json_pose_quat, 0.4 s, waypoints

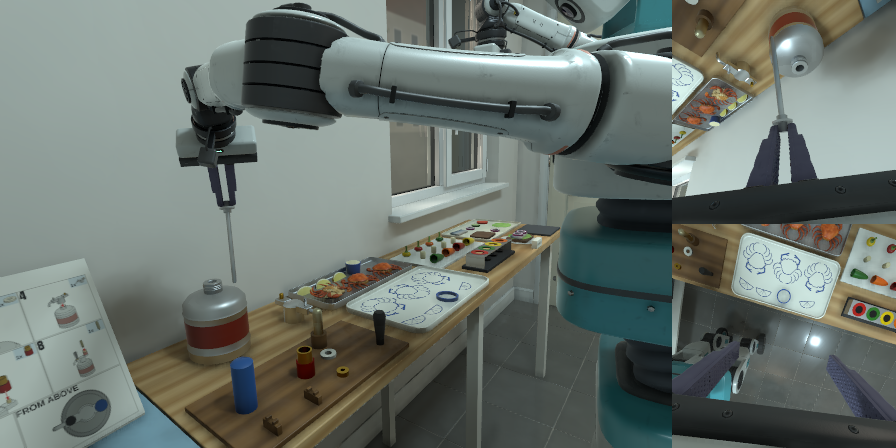R 329 -370 482, 0 0 -100, 0 -100 0, 128. L 718 143 352, 51 -46 -72, 67 74 0, 12. Base. Camera 99 663 441, 55 -81 -20, -83 -55 -6
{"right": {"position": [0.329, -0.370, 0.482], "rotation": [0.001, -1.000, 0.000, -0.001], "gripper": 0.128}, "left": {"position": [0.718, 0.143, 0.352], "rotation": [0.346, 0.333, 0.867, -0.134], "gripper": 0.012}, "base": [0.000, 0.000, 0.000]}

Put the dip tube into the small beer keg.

{"right": {"position": [0.330, -0.370, 0.482]}, "left": {"position": [0.784, 0.148, 0.353], "rotation": [0.477, 0.226, 0.839, -0.129], "gripper": 0.000}}
